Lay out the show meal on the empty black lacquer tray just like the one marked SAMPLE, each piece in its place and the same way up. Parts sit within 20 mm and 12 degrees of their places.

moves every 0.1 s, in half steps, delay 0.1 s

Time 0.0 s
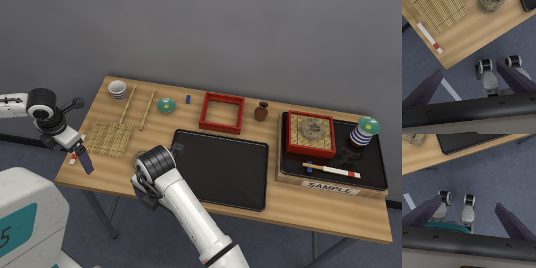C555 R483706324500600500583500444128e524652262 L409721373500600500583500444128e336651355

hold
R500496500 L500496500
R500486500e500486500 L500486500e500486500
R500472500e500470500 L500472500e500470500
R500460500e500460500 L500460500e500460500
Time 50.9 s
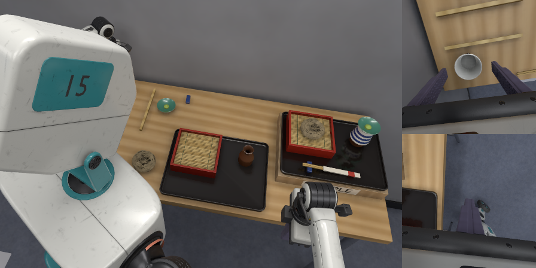C555 R567724316500600500482500402000e559661242 L420746481500600500482500402106e369684427

hold
hold
L500500500
hold
L498510500
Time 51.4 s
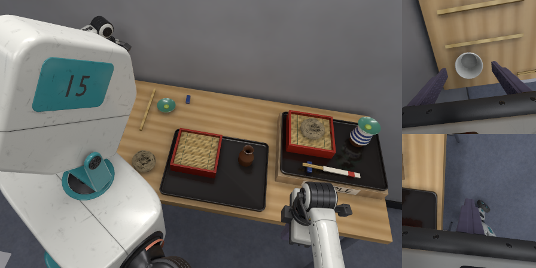C555 R567724316500600500482500402000e559661242 L420746481500600500483500401106e369684427

L498526500
L498538500
L498538500
L498530500
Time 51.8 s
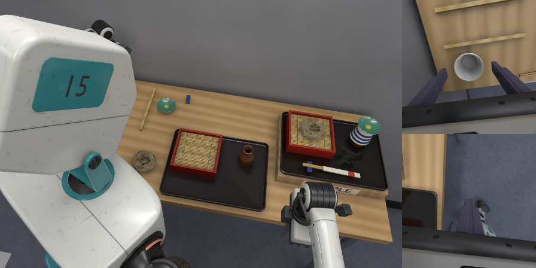C555 R567724316500600500482500402000e559661242 L420751481500600500483500401106e368685427

L500524500
L500518500502500502460
L500510500502500502460
L500504500500500500460
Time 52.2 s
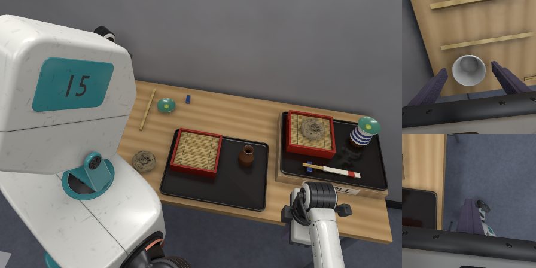C555 R567724316500600500482500402000e559661242 L420757481500600500483500401106e369687426

hold
L500500500500500500460
L500500500500500500460
L500500500500500500490
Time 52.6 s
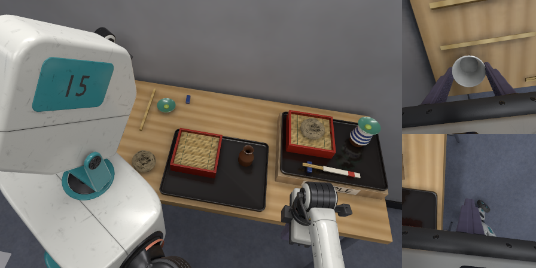C555 R567724316500600500482500402000e559661242 L420757481500600500483500401071e369687426

L500500500500500500490
L500500500500500500490
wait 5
R485498521508504509540 L502480500
R469494546517510519540 L504456497
R455492570525514530540 L511432492497498496500
R442490591531518539540 L523420482490494491500
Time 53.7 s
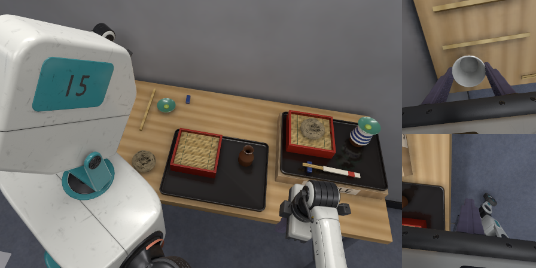C555 R561723326487598512475508403000e560661243 L421748481501600500484500401071e368685427

R434486604534520545540 L550428457481484483500
R432482613537520551540 L578444432471476474500
R430480615538520554540e510508525 L592460420465472471500
R430478613536520555533 L595468417458470471500e511510502
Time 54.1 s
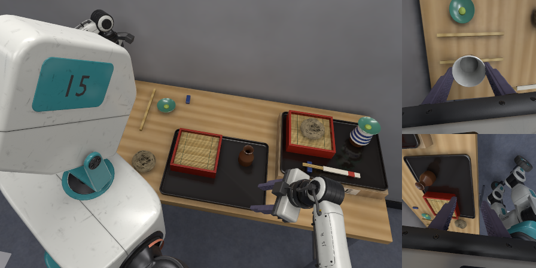C555 R548720347460584536458518411069e562663248 L433736470516598485496486401071e370684428

R432474613534518557500 L597470417455472471500e510512500
R434474611532516559500 L597470417455472471500
R436474610530514560500 L597470415453472473500
R437474608528510560500 L597466415451476476500
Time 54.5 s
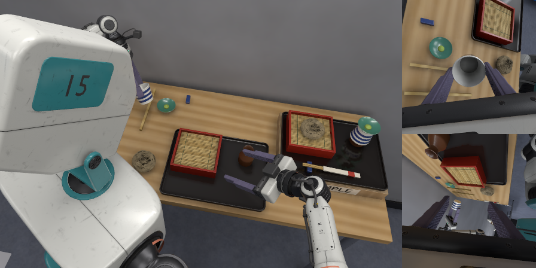C555 R531714374434544561438514423092e566670260 L457728449544580459511449415071e372689427

R444476599528508556500 L596466419450478478500
R452478585524506549500 L596466419448478478500
R462482565519504537500 L594464417446480481500e515538491
R473486545513504528500 L592462420444484481500e523542490
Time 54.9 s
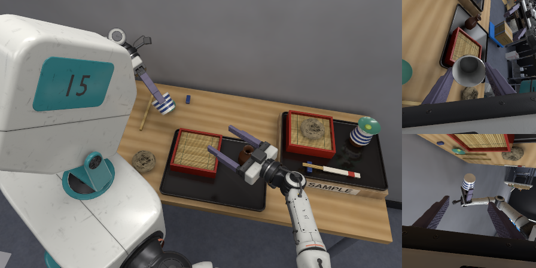C555 R520709393427507567432502426092e565687275 L478720431563551441513419443071e376697426

R488492522507502515500 L592462422444486483500e530550487
R497498507 L590464422444490483500e536556484
L581466429449492484500
L569470442456494489500
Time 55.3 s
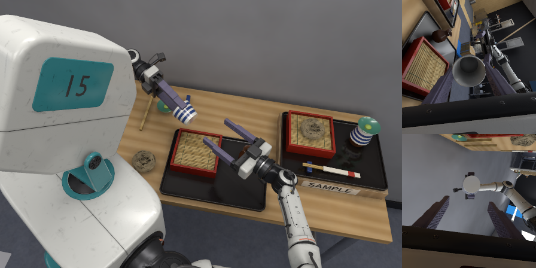C555 R519708396427500568432500427092e564690277 L498712414572516432505402481071e384708423

L552476457466496492500
L535484470477498494500
L517492483489500496500
L505498495
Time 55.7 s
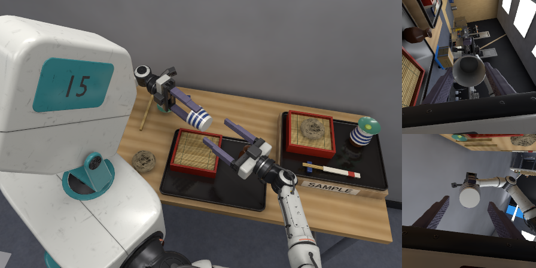C555 R519708396427501568432500427092e564690277 L506708407573500432500400500071e389715420

hold
hold
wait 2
R488500510
R473502521
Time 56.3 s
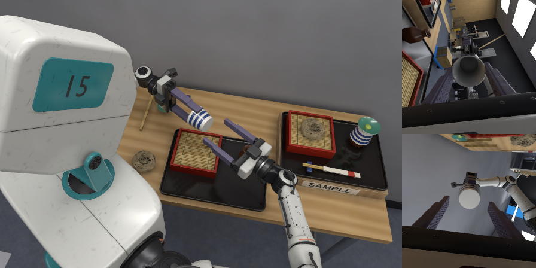C555 R518708396427501568432500427092e564690277 L506708407573500432500400500071e390715420

R468502524
R472500525
R476500524502502502500
R477500522e497502521
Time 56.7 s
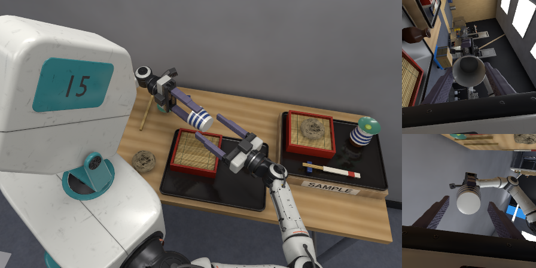C555 R512709402427500568432500427092e564692282 L506708407573500432500400500071e390715420

R477500520500500500500e499494520
R481498517e497500519
R490500510
R496500503
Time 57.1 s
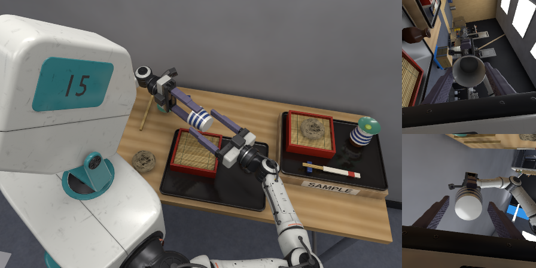C555 R507708406427500568432500427092e563693287 L506708407573500432500400500071e390714420

hold
R500500500500500500460
R500500500500500500460
R500500500500500500460
R500500500500500500460
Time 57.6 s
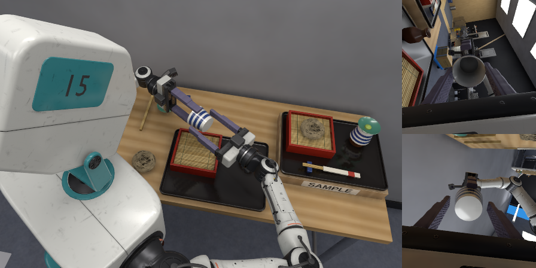C555 R507709406427500568432500427078e563693287 L506708407573500432500400500071e390714420

R500500500500500500460
R500500500500500500490
R500500500500500500490
R500500500500500500490
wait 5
L500500500500500500524
L496500501
L482500513
R502500500 L465500532
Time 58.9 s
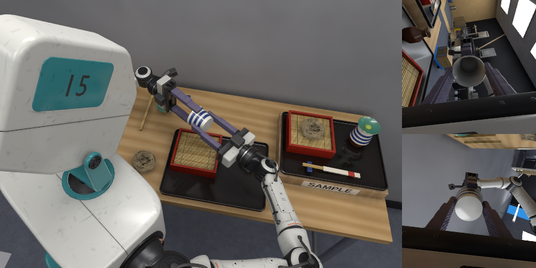C555 R507709406427500569431500427064e563693287 L505708407573500432500400500086e388714420

L444502550503500504500
R502502500500500498500 L425504559508500509500
R512508500495500483500 L410504558522502523500
R526516500488498467500 L401506551537502538500e431412526
